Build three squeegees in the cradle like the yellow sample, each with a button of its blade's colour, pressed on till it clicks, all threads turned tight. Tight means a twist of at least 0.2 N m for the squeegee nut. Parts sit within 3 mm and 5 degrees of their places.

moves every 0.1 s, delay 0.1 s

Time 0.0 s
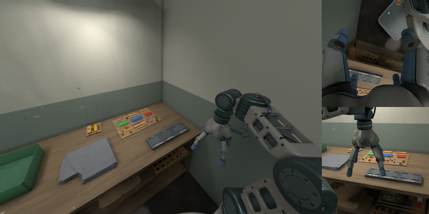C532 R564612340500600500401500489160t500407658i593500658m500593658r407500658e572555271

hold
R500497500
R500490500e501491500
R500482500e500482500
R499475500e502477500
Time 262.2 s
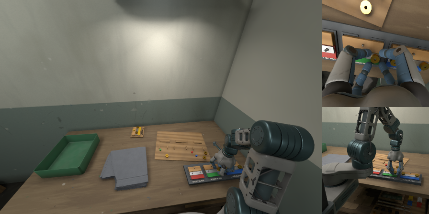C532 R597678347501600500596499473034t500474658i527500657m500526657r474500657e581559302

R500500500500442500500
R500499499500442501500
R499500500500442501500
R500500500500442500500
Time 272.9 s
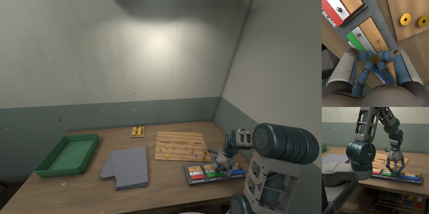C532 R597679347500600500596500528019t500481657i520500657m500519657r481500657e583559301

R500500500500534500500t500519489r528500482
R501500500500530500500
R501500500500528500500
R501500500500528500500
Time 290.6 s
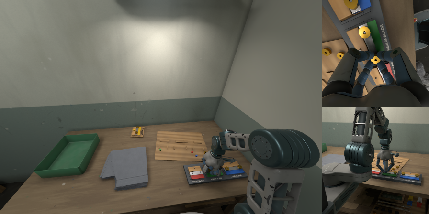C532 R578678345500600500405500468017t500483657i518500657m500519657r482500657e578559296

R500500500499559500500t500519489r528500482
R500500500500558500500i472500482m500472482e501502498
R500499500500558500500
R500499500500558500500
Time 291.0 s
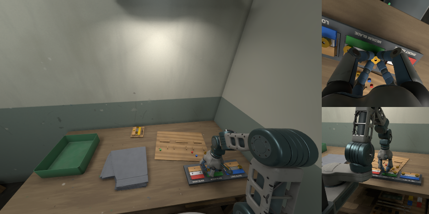C532 R579678345500600500409500541017t500483657i518500657m500519656r482500656e578559296

R500500501500559500500
R500500501500559500500
R500500500500558500500
R500500501500558500500
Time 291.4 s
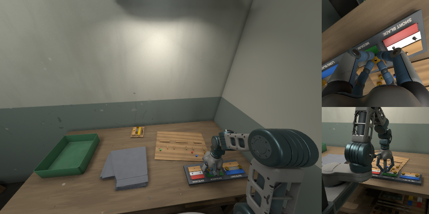C532 R578678345500600500482500598017t500483656i518500657m500519656r482500657e577559297

R500500501501558500500
R500500501501558500500
R500500501500559500500
R500500501500559500500e500500500
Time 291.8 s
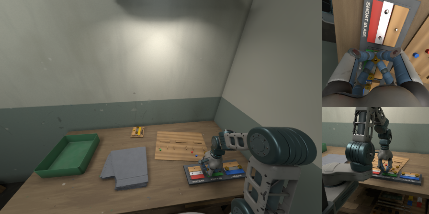C532 R578678345500600500562500578017t500483656i518500657m500519656r482500657e577558298

R500500501500558500500
R501499501501558500500
R501500501500559500500
R501500500500559500500
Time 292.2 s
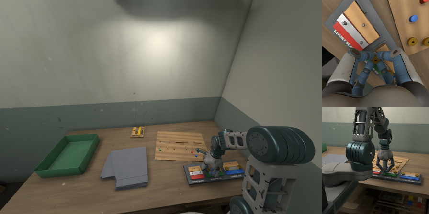C532 R578678345500600500600500504017t500483656i518500657m500519656r482500657e576558298

R501500500500558500500
R501500500500558500500
R500500500500558499500e500500500
R500500500500558499500
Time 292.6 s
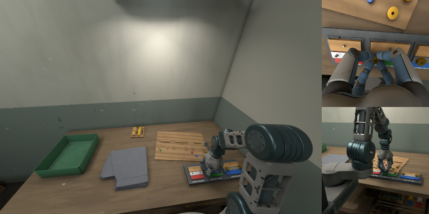C532 R578678345500600500568500427017t500483656i518500657m500519656r482500657e576557299

R501500500500555500500
R500500500500535500500
R500500500500513500500
hold
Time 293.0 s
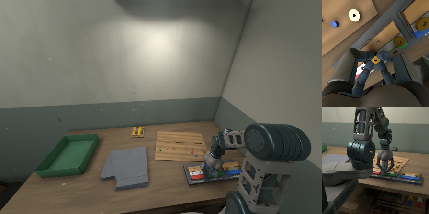C532 R578678345500600500512500401017t500483656i518500657m500519656r482500657e575557299

R500499500
hold
R500499500500499500500t500509495i485500492m500485492r515500492
R500500500500497500500t500501500i499500500m500501500r499500500
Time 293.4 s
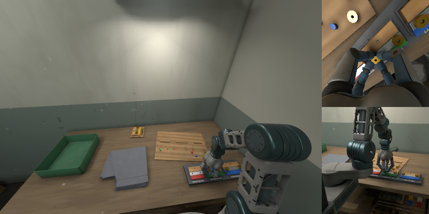C532 R578678345500600500512500401017t500483657i518500657m500519657r482500657e575557299

R500500500500492500500t500498500i502500500m500502500r498500500
R500499500500485500500t500496500i504500500m500504500r496500500
R500499500500471500500t500493500i506500500m500506500r494500500
R500500500500455500500t500493500i506500500m500506500r494500500
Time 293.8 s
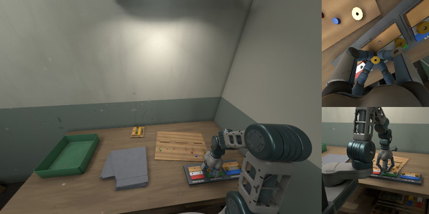C532 R578678345500600500529500404024t500480657i521500657m500522657r479500657e575557299

R500500500500445500500m500503500
R500500500500442500500
R500500500500441500500
R500500500500441500500
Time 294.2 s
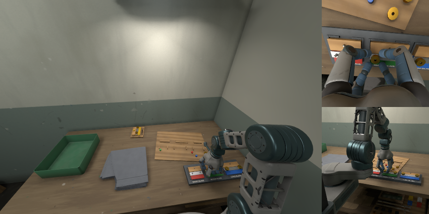C532 R579678345500600500593500464034t500474657i526500657m500527657r473500657e576558299

R500500500500441500500
R500500500500441500500e503503495
R500500500500441500500
R500499499500441500500
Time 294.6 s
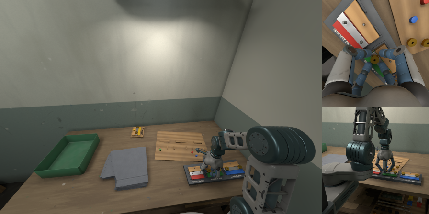C532 R579678345500600500593500538034t500474657i526500657m500527657r473500657e577558298

R499500500500441500500
R500500500500441500500
R500500500500441500500
R500500500499441500500
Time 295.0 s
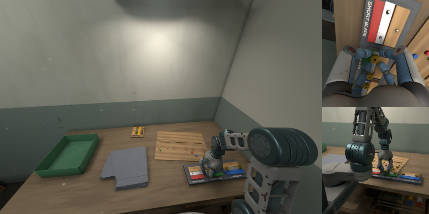C532 R578678345500600501520499598034t500474657i526500657m500527657r473500657e577559297

R500500500499441500500
R500500500500441500500
R500500500500441500500
R500500500500441500500
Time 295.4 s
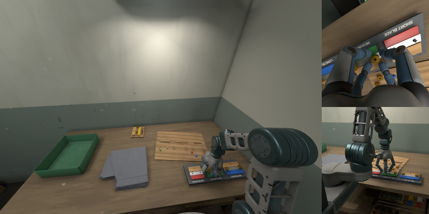C532 R578678345500600500438500579034t500474657i526500657m500527657r473500657e577559297

R500500501500441500500
R500500500500441500500e502504496
R500500500500441500500
R500499499500441500500
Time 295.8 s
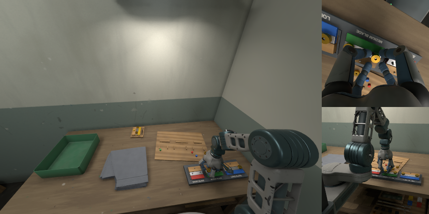C532 R578678345500600500401500514034t500474657i526500657m500527657r473500657e578560296

R499500501500441500500
R500500500500441500500
R500500500501441500500
R500500500501441500500
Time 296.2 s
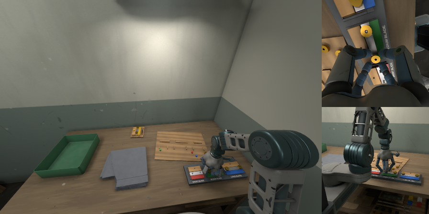C532 R578678345500600499425500434034t500474657i526500657m500527657r473500657e578560296

R500500500500454500500
R500500500500477500500
R500500500
hold
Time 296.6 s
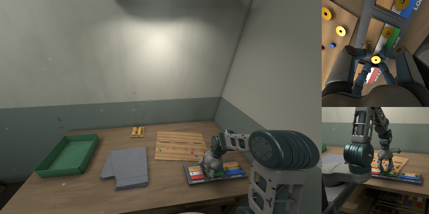C532 R578678345500600500469500405034t500474657i526500657m500527657r473500657e578560296

hold
R501500499500502500500t500504500i496500500m500496500r504500500
R501500499500503500500
R501500499500506500500i496500500
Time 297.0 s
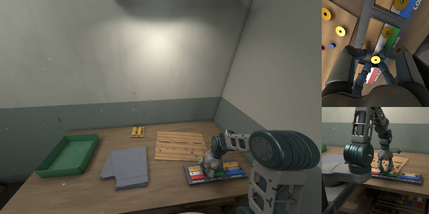C532 R579678345500600500468500405031t500475657i525500657m500525657r475500657e578560296

R500500500500510500500t500504500i496500500m500496500r504500500
R500500500500517500500i496500500m500496500r504500500
R500500500500526500500t500504500i496500500r504500500
R500500500500539500500t500504500i496500500m500496500r504500500
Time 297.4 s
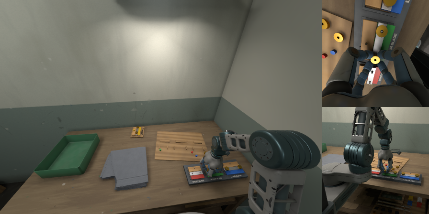C532 R579678345500600500450500414022t500480657i520500657m500521657r479500657e578560296

R500500500500551500500t500499500i495500500m500501500r499500500e500501499
R500500500500556500500t500503498i493500497m500494497r507500497
R500500500500557500500t500511494i482500490m500482490r518500490
R500500501499558500500t500518490i473500483m500471483r530500482
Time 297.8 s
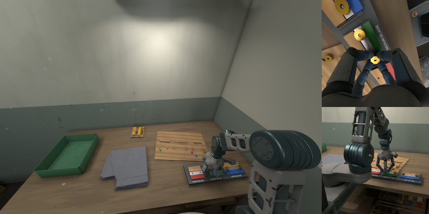C532 R579678345500600500402500480019t500481656i517500657m500520657r480500657e578559296

R500500500500558500500t500518490i472500481m500471482r531500481
R500500500500558500500
R500500500500558500500e501501499
R500499501500558500500i473500482
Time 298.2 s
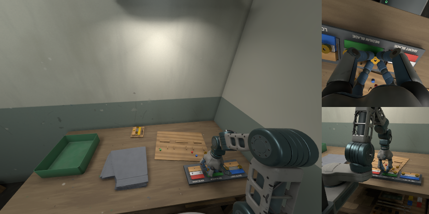C532 R579678345500600500414500552017t500483656i517500657m500519656r481500657e577559296

R501499500500558500500
R501500501500558500500
R501501501500558500500
R501500500500558500500
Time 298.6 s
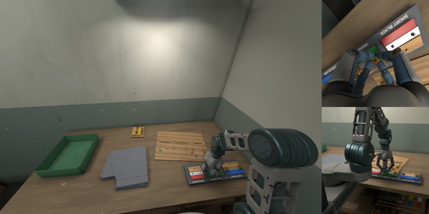C532 R578678345500600500493500600017t500483656i517500657m500519656r481500657e577559297

R501500500500558500500
R501500500500558500500
R501500500500558500500
R501500500500558500500e501501499
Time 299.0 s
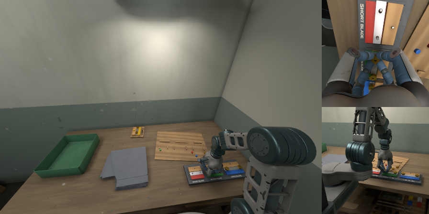C532 R578678345500600500570500571017t500483656i517500657m500519656r481500657e577558298

R501500500500558500500
R501500499500557500500
R501500500500557500500
R501500499500558500500
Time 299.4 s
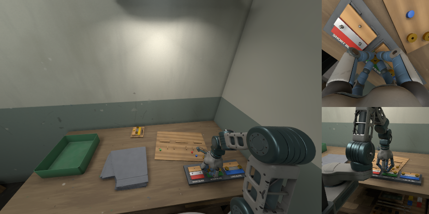C532 R579678345500600500600500495017t500483656i517500657m500519656r481500657e577558298

R501500499500558500500
R500500500500558500500
R500500500500558499500
R500500499500558499500e499500500
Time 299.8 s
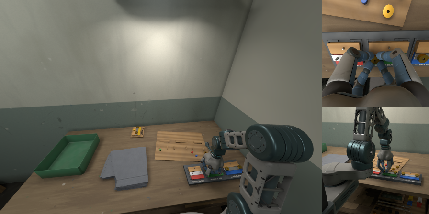C532 R579678345500600500561500421017t500483656i517500657m500519656r481500657e575557299

R500500500500554500500
R500499500500534500500
R500499500
R500500500500502500500
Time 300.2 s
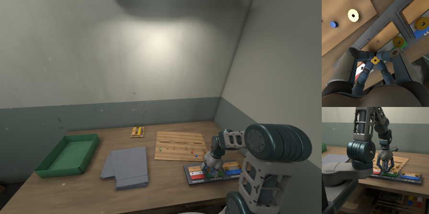C532 R579678345500600500515500401017t500483656i517500657m500519656r481500657e576557299

hold
Rt500516491i472500482m499472483
Rm499472483r530500481
R500499500500499500500t500508496i485500492m499485493r516500492
R500499500500497500500t500501500i500500499m500500499r499500500
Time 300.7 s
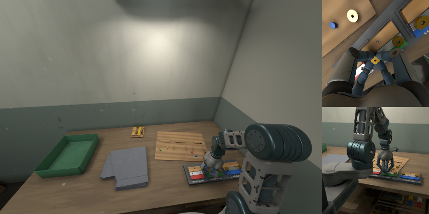C532 R579679345500600500514500401017t500483656i517500657m500519656r481500657e576557299

R500499500500492500500t500498500i502500500m500502500r498500500
R500499500500484500500t500496500i504500500m500504500r496500500
R500499499500471500500t500496500i504500500m500504500r496500500
R500500500500455500500t500497500m500503500
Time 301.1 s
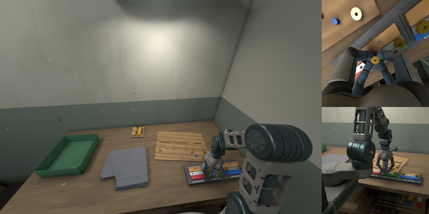C532 R579678345500600500527500404022t500480656i520500657m500521657r478500657e576557299

R500500500500445500500t500497500i504500500m500502500
R500500500500442500500t500497501i504500500m500502500r498500500
R500500500500441500500
R499500500500441500500t500498501m500502501
